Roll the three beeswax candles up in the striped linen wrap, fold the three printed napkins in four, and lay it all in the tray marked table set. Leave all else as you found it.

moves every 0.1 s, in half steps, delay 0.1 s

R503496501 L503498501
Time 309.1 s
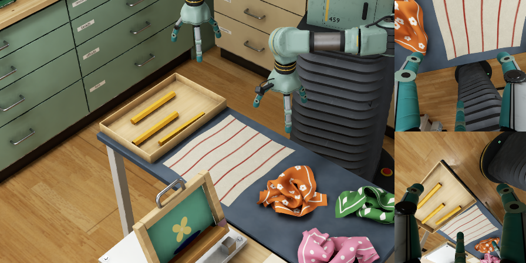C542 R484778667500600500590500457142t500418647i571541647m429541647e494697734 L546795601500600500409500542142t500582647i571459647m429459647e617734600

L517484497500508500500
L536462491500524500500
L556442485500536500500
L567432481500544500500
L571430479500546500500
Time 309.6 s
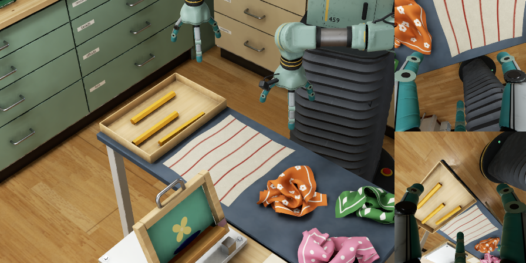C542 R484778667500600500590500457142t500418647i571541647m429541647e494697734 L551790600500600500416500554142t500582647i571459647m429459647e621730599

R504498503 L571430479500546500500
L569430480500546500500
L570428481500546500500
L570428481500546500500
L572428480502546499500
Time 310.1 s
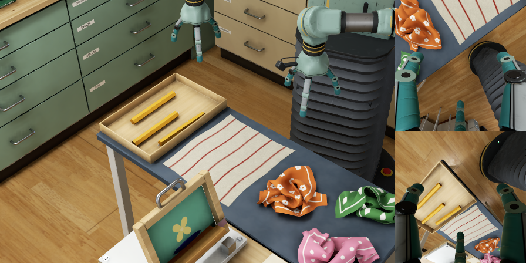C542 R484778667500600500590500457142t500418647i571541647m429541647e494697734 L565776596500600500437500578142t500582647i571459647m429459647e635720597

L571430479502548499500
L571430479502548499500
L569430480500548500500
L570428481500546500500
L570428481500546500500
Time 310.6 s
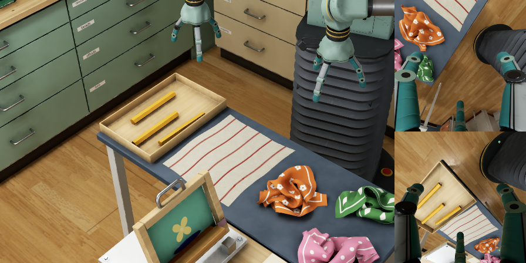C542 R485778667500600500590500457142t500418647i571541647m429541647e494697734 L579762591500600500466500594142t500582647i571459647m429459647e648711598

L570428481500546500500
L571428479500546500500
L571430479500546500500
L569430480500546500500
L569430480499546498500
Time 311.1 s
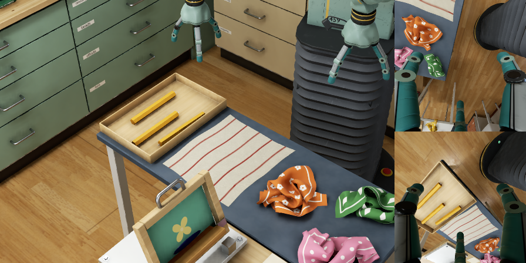C542 R485778667500600500590500457142t500418647i571541647m429541647e494697734 L592748587499600500497500600142t500582647i571459647m429459647e660702602

L556442485499538498500
L536462491
L519482496500512500500
hold
hold
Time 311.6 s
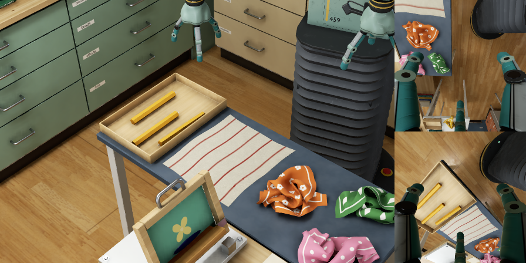C542 R485778667500600500590500457142t500418647i571541647m429541647e494697734 L601740585500600500518500598142t500582647i571459647m429459647e666697606

hold
L504498503
R502496503
R499496507500502500500
R498496513500504500500
R496496521498508501500
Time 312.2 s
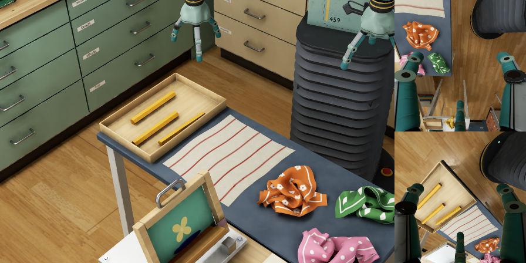C542 R484778668500600500590500457142t500418647i571541647m429541647e494697734 L601740585500600500518500598142t500582647i571459647m429459647e666697606

R493494529498510501500
R491494537498512501500
R489496545500514500500
R490500552500518500500e499516544
R490502556499520498500e499522551
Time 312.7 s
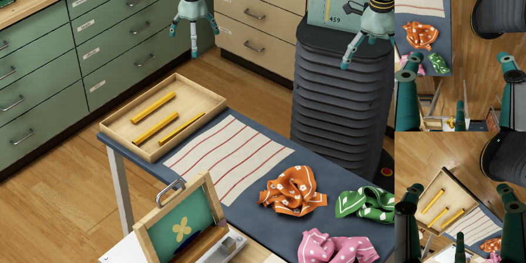C542 R482778674500600499587499450142t500418647i571541647m429541647e494698740 L601740585500600500518500598142t500582647i571459647m429459647e666697606

R492504559499520498500e498528558
R493508561498522497500e499532560
R497514564497522495500e499536563
R501520564499522494500e499542563
R506526561498522492500e496550562
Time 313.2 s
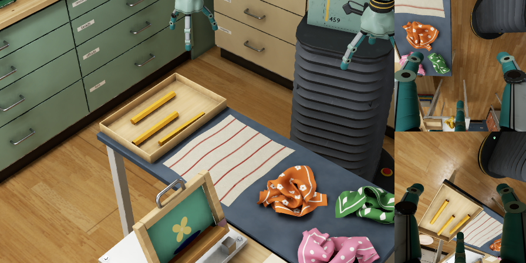C542 R480780686503600497578496438142t500418647i571541647m429541647e494704753 L601740585500600500518500598142t500582647i571459647m429459647e666697606

R513530557500522491500e494558558
R517536550499520489500e492564555
R524540544498518488500e490570552
R529544534498516488500e489574545
R534546527498514488500e487578537
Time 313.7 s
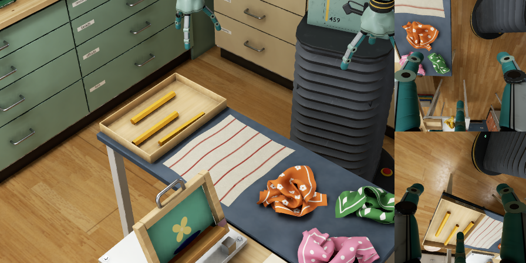C542 R482787696509599495568490427142t500418647i571541647m429541647e494715766 L601740585500600500518500598142t500582647i571459647m429459647e666697606

R538548518499512487500e482584529
R542546509499508487500e479586519
R546544500500506488500e476586511
R548542491499502489500e476582498
R549538484500500491500e474582490
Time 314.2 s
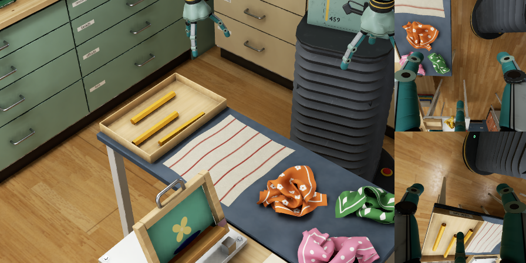C542 R490797699518598492561483423142t500418647i571541647m429541647e491731773 L601740585500600500518500598142t500582647i571459647m429459647e666697606

R547534478501498493500e470580480
R548528475502496495500e470572471
R546524472501494497500e470562462
R543518471503492501500e469552458
R541514470502492503500e469542453
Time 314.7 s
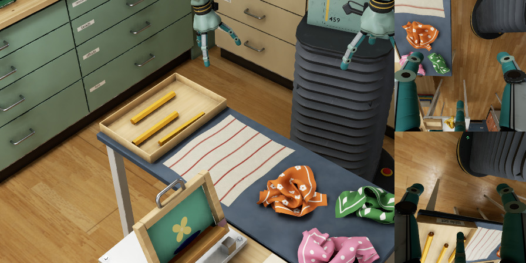C542 R499804694522597493562480424142t500418647i571541647m429541647e486746769 L601740585500600500518500598142t500582647i571459647m429459647e666697606

R539508471503492505500e470532450
R534504471502490508500e471524448
R531500473503490510500e474516446
R526498476503490510500
R522494478502492512500
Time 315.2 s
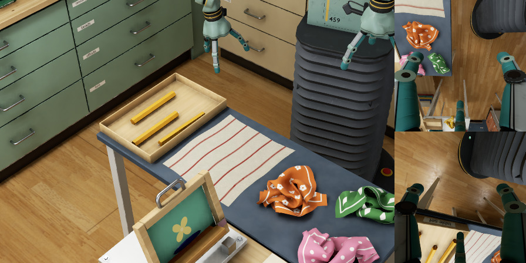C542 R506806689518598496568485428142t500418647i571541647m429541647e480752760 L601740585500600500518500598142t500582647i571459647m429459647e666697606

R519492480502494512500
R515490482502494512500e483494454 Le497502499
R513490486502494512500e488488458
R509488488502494515500e488482463
R506486490502496515500e489482465
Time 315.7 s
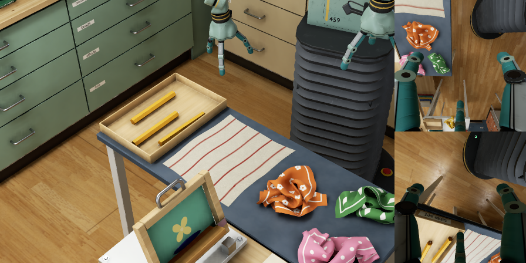C542 R509805685510599499572492431142t500418647i571541647m429541647e477753751 L601740585500600500518500598142t500582647i571459647m429459647e666697606

R505488493502496512500e492482470
R504490495501498511500
R503490496500498509500
R503492496500498509500
hold
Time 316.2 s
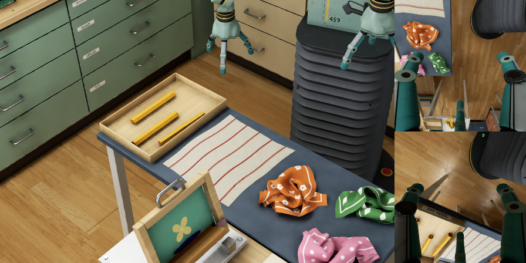C542 R509803683502600500574498432142t500418647i571541647m429541647e476750746 L601740585500600500518500598142t500582647i571459647m429459647e666697606

R503494501
hold
R503496501
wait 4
R505494502
hold
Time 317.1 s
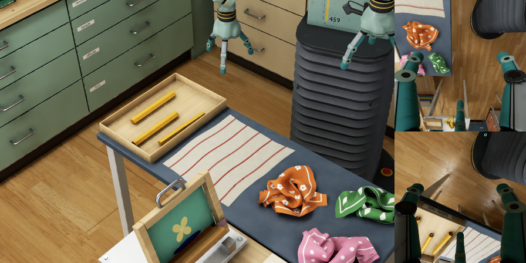C542 R509803683500600500574500433142t500418647i571541647m429541647e475749745 L601740585500600500518500598142t500582647i571459647m429459647e666697606

hold
hold
hold
B502500499
B508501493
B518502483
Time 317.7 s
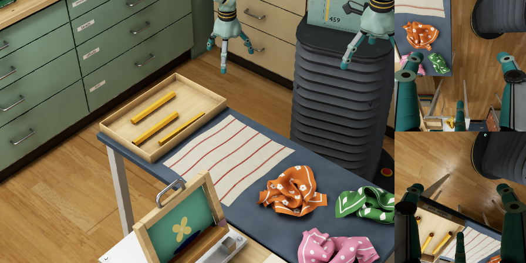C542 R509802683500600500574500432142t500418647i571541647m429541647e475749744 L600740585500600500518500598142t500582647i571459647m429459647e666697605

B530503473
B539503465
B546503458
B551503454
B552503453
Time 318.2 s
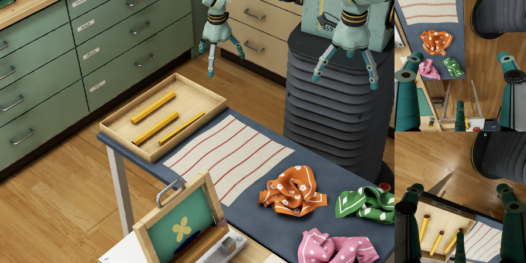C542 R499802678500600500565500424142t500418647i571541647m429541647e473749743 L578740569500600500530500595142t500582647i571459647m429459647e648697586

B551503454
B547503457
B541503463
B532503471
B522502480
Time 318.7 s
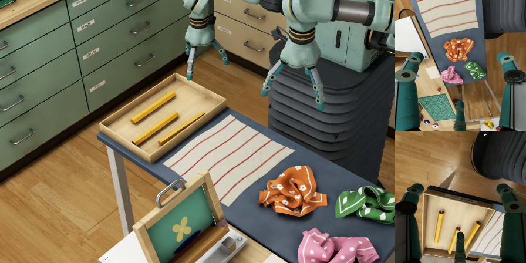C542 R486803674500600500553500415142t500418647i571541647m429541647e471749743 L546740554500600500544500590142t500582647i571459647m429459647e618697559

B511501490
hold
hold
hold
hold
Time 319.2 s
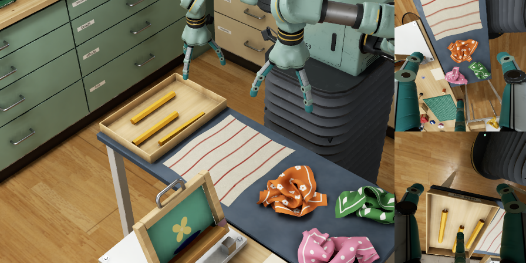C542 R484802675500600500550500414142t500418647i571541647m429541647e470749743 L542739554500600500547500588142t500582647i571459647m429459647e611697553

hold
hold
hold
hold
hold
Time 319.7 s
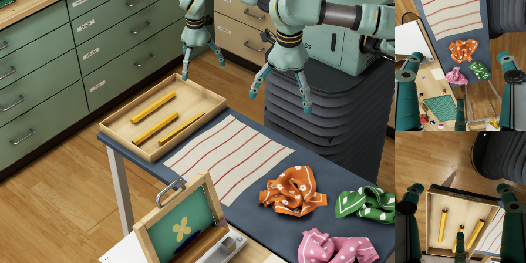C542 R484802674500600500550500414142t500418647i571541647m429541647e470749743 L541740553500600500547500588142t500582647i571459647m429459647e610697553

hold
hold
R500498491500498500500t500502500i499499500m501499500 L507504501500484500500t500498500i498501500m502501500
R496498481500496500500t500510500i492495500m508495500 L513510502500470500500t500490500i491505500m509505500
R493498474500494500500t500512500i490494500m510494500 L516514505500456500500t500488500i490506500m510506500
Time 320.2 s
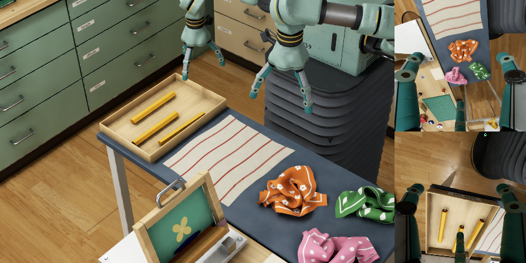C542 R484802674500600500551500414142t500420647i570540647m430540647e470749743 L542740553500600500543500590142t500581647i570460647m430460647e610697553

R491496471500494500500t500510500i491495500m509495500 L517518506500452500500t500489500i490506500m510506500
R490498469500494500500t500507499i491495499m509495499 L517520506500452500500t500493500i491505500m509505500
R488498470500494500500t500506500i491495500m509495500 L517520506500452500500t500494500i490506500m510506500
R487498468500492500500t500505500i491495500m509495500 L518520508500450500500t500495500i490506500m510506500
R487498468t500506500i490494500m510494500 L518520511500450500500t500494500i490505500m510505500
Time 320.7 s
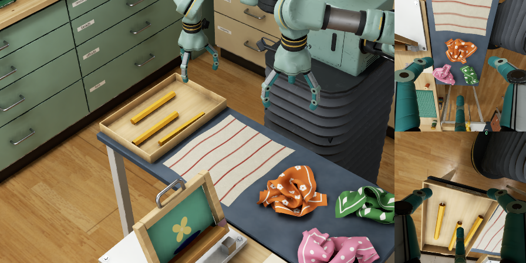C542 R481803668501600500554500416111t500435647i554531647m446531647e467748737 L544744554500600500512500599110t500565647i553469647m447469647e613699551

R486498467499492503500t500507500i490494500m510494500 L518520511500450500500t500493500i490506500m510506500
R485498465499494503500t500508500i490494500m510494500 L518522511500452500500t500492500i490506500m510506500
R483498466498492501500t500508500i490494500m510494500 L519522513500452500500t500492500i490506500m510506500
R482500464500494500500t500508500i490494500m510494500 L519524513501450502500t500492500i490506500m510506500
R482500464500492500500t500508500i495497500m505497500 L519524514501450502500t500491500i496502500m504502500
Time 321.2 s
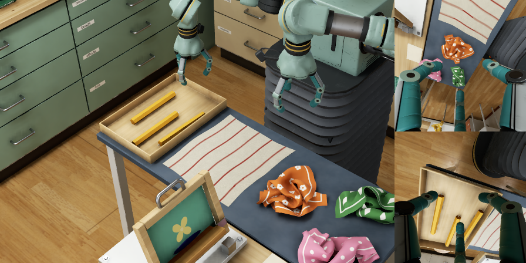C542 R478803661500600500558500419082t500446647i540523647m460523647e464747730 L547749556500600500478500597080t500554647i539478647m461478647e616702548

R481500462t500508500i495498500m505498500 L519526514500450500500t500492500i495503500m505503500
R481500462500494500500t500511500i497498500m503498500 L519526514500452500500t500489500
R481500462500494500500t500503500i495497499m505497499 L519526514500450500500t500497499i493504498m507504498
R481500462500492500500t500513497i481489494m519489494 L519526514500450500500t500486497i481511494m519511494
R478500462499492503500t500505500i499500500m501500500 L519526517500450500500t500498500i499501500m501500500
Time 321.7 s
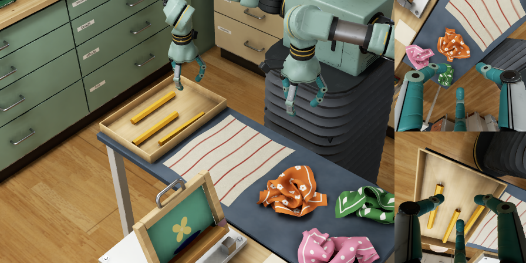C542 R473803653501600500562500421062t500457647i532518646m468518646e461746723 L551755559500600500446500584060t500542647i531482646m469482646e619706545

R478500462499492503500t500512498i490494497m510494497 L519526517500452500500t500489498i492504498m508504498
R477502460t500498501i509505502m491505502e490490462 L519526517500452500500t500502502i510494503m490494503
R477502460500494500500 L519528517500450500500t500502501
R477502460500494500500i508505502m492505502 L520528519500450500500
R477502460500492500500 L520528519500450500500
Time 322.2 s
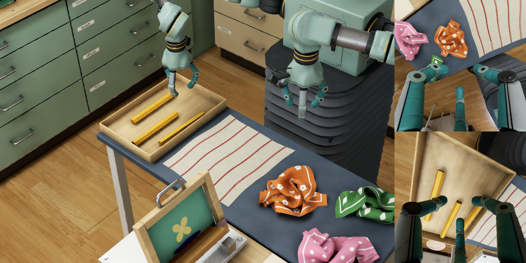C542 R469804645500600500566500425056t500463646i531517646m469517646e460745716 L554760562500600500421500561056t500537647i531482647m469482647e620710543

R476502461 L520528519500450500500
R475504459498494501500 L520530519500450500500
R474506457498494501500 L521530521500450500500
R473510456498494501500 L520532523500450500500
R470514455500494500500 L520532523500450500500
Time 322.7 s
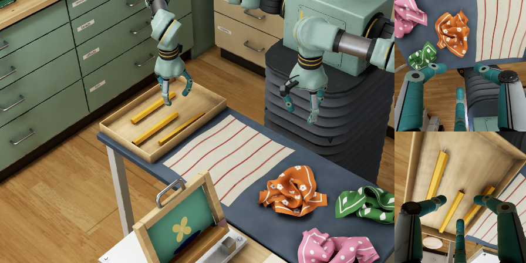C542 R463806637500600500569500428060t500462646i532519646m468519646e458744708 L557767566500600500405500530060t500538647i532481647m468481647e622714540

R470518455 L519534526500450500500
R469522453501494502500 L519534526501450502500
R468526451 L520536528500450500500
R466526452499494503500 L519536530500450500500
R465528451 L520536532500452500500
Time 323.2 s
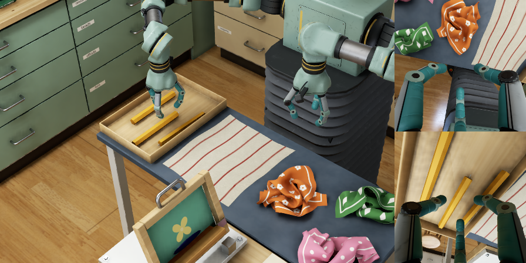C542 R457810627500600500572500430060t500462646i532519646m468519646e457746698 L560774571500600500400500495060t500538647i532481647m468481647e622719538

R467526454498496501500 L519536530500454500500
R476520465 L514526522500466500500
hold
hold
hold
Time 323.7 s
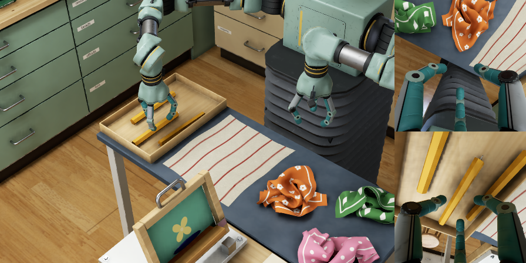C542 R451815620500600500573500432060t500462646i532519646m468519646e457748690 L563780575500600500404500471060t500538647i533481647m468481647e621724536

hold
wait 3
L504496503
hold
hold
hold
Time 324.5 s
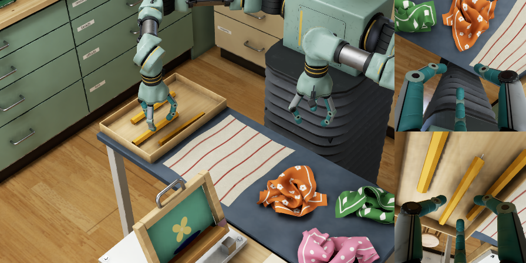C542 R451815620500600500573500432060t500462646i532519646m468519646e457749690 L563780576501600500404500471060t500538647i533481647m468481647e621724536

hold
R503500501i499499500m501499500
R501504502500498500500t500508498i489494497m511494497
R501508502t500503500i497498500m503498500
R500512500t500508499i491495498m509495498
R500512500t500516495i481489492m519489492
R502512499t500499501i503502501m497502501
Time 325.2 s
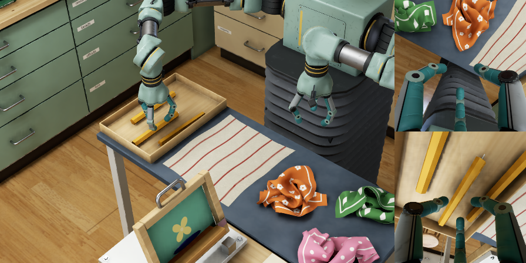C542 R451816620500600500574500432047t500467646i527515645m473515645e457749690 L563780576500600500404500471060t500538647i533481647m468481647e621724536

R502512499
R503512501
R501512502
R501512502500498500500
R501512502
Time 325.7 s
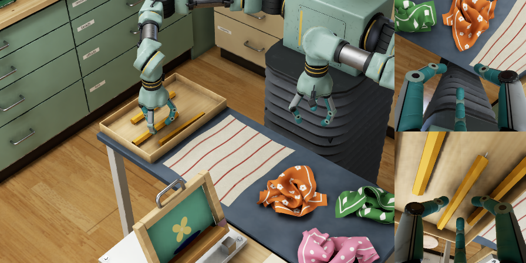C542 R451819619500600500574500432051t500466647i529517646m471517646e457751689 L563780576500600500404500471060t500538647i533481647m468481647e621724536

R500514500
R502514499
R502512499
R503510501
R503508501
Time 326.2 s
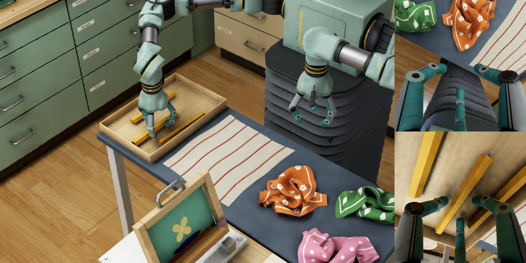C542 R451823619500600500574500433052t500466647i529517646m471517646e457753689 L563780576501600500404500471060t500538647i533481647m468481647e621724536

R503506501
R501506502
R501506502
R503506501
R503504501
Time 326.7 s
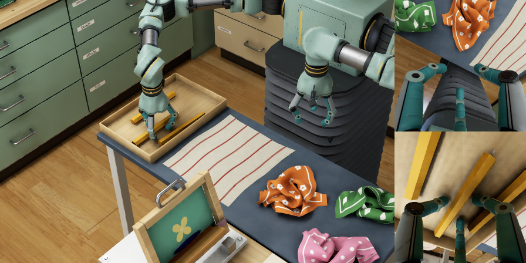C542 R451825619500600500574500433052t500466647i529517646m471517646e457754689 L563780576500600500404500471060t500538647i533481647m468481647e621724536

R503496501
hold
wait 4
Rt500503500i498499500m502499500
R501494502t500511500i491495500m509495500
Rt500512500i490494500m510494500
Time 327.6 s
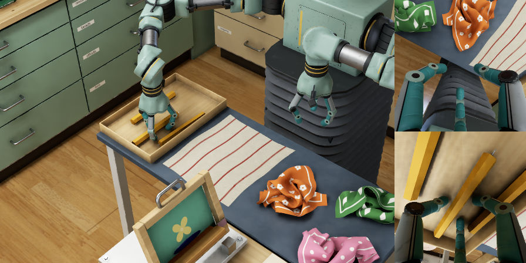C542 R451825619500600500574500433052t500466647i529517646m471517646e457754689 L563780576501600500404500471060t500538647i533481647m468481647e621724536

Rt500505500i496497500m504497500
Rt500504498i495497498m505497498
Rt500508497i490494496m509494496
Rt500511496i486492494m513492494
Rt500510496i489493495
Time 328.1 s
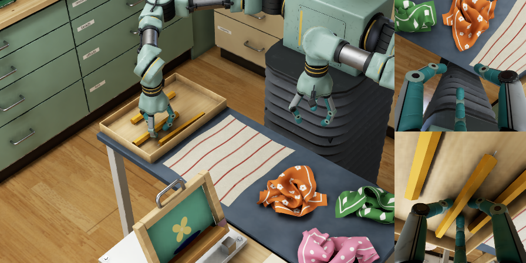C542 R451825619500600500574500433031t500476646i520512645m480512645e457754689 L563780576501600500404500471060t500538647i533481647m468481647e621724536

R503498501t500511496i491493496m509493496
hold
hold
hold
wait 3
R503482501
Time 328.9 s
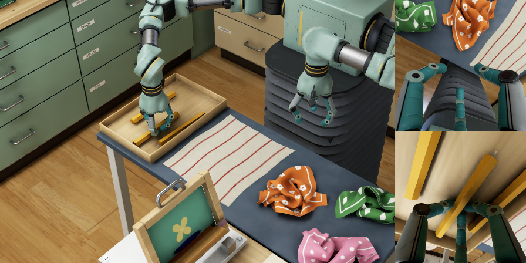C542 R451824619500600500574500433020t500478646i512510643m488510643e457754689 L563780576500600500404500471060t500538647i533481647m468481647e621724536

R504468500
R505454502
R508452502
R510454501
R512462500502496499500
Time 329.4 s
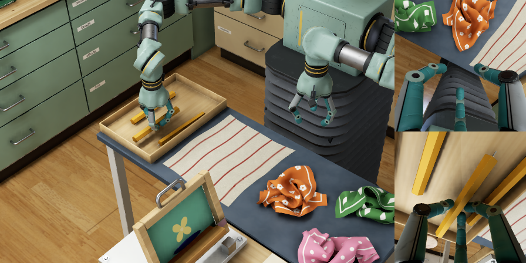C542 R451818619500600500574500433019t500478646i511510643m488510643e457751689 L563780576501600500404500471060t500538647i533481647m468481647e621724536

R517470497502484499500
R523476496502470499500
R532480491500462500500
R542482488500456500500
R552484482500456500500
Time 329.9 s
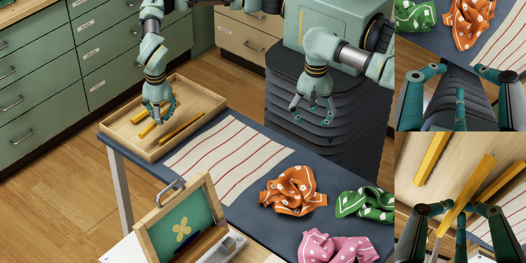C542 R455813618500600501584500445019t500478646i511510643m488510643e457747689 L563780576501600500404500471060t500538647i533481647m468481647e621724536

R561484477500454500500
R566486474500454500500
R569486473500454500500
R573490471500454500500
R574490468500454500500
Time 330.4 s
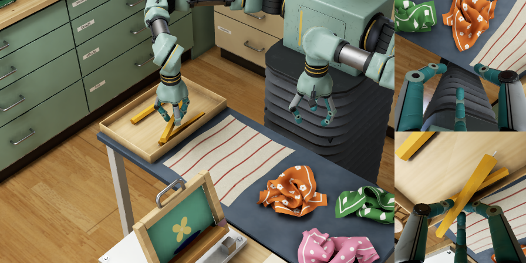C542 R467811614500600501597500474019t500478646i511510643m488510643e458745684 L563780576501600500404500471060t500538647i533481647m468481647e621724536

R572492469500454500500
R570494470499454498500
R569496468499454498500
R569500468499454498500
R573502466500454500500
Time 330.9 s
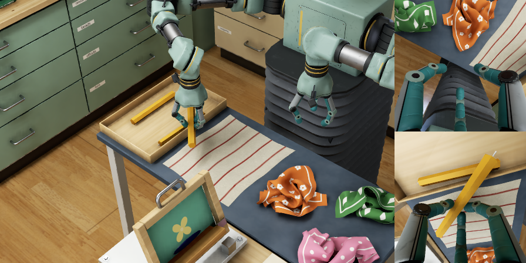C542 R481810607500600501600500506019t500478646i511510643m488510643e460743675 L563780576501600500404500471060t500538647i533481647m468481647e621724536

R578506463500454500500
R581508461498454501500
R582510458498454501500
R579512460498454501500
R575514462500454500500
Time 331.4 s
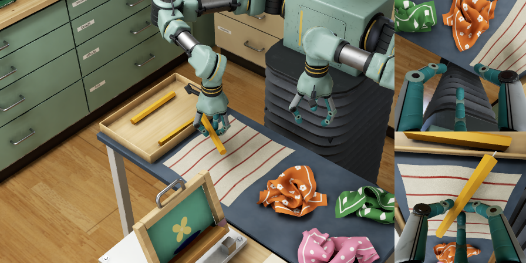C542 R497812599500600500593500538019t500478646i511510643m488510643e464743663 L563780576500600500404500471060t500538647i533481647m468481647e621724536

R566518467500454500500
R560518471499452498500
R545518477499452498500
R531520485500456500500
R517522493500468500500
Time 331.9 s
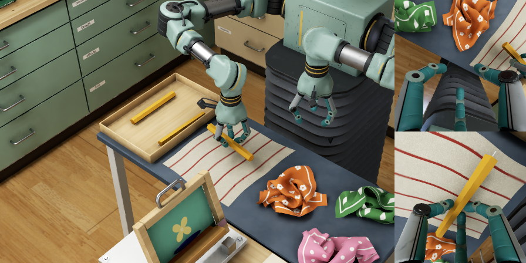C542 R509816593500600500575500566019t500478646i511510643m488510643e469745651 L563780576500600500404500471060t500538647i533481647m468481647e621724536

R511524499
R504526503
R501526502
R501520502
R501510502
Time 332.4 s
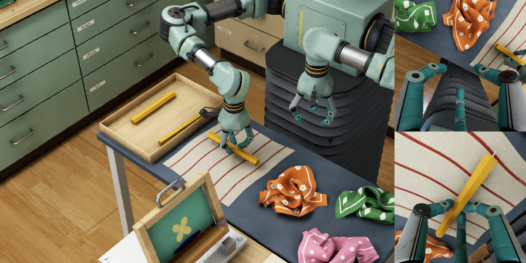C542 R510822592500600500568500574019t500478646i511510643m488510643e470747648 L563780576500600500404500471060t500538647i533481647m468481647e621724536

hold
hold
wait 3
R497496504
hold
hold
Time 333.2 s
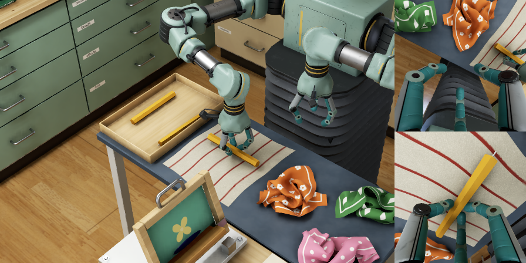C542 R510823592500600500568500574019t500478646i511510643m488510643e470749648 L563780576500600500404500471060t500538647i533481647m468481647e621724536

R500498504
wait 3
R501500502
R501502502
R501504502
R501506502
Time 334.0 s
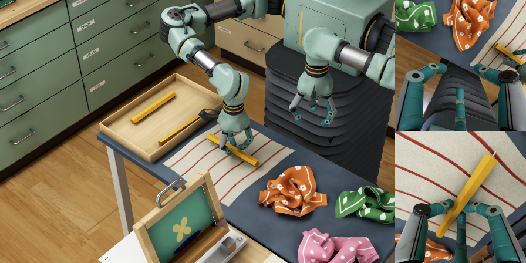C542 R510823593500600500568500574019t500478646i511510643m488510643e470749649 L563780576500600500404500471060t500538647i533481647m468481647e621724536

R501506502
R501506502
R501506502
R501508502
R501508502
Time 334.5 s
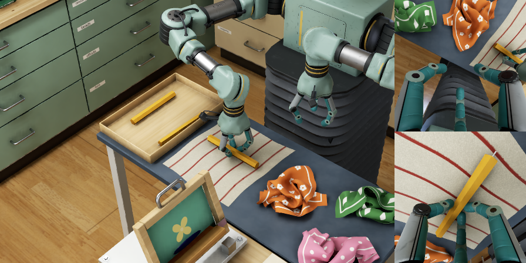C542 R510825593500600500568500573019t500478646i511510643m488510643e470750648 L563780576500600500404500471060t500538647i533481647m468481647e621724536

R501506502
R501496502
hold
hold
hold
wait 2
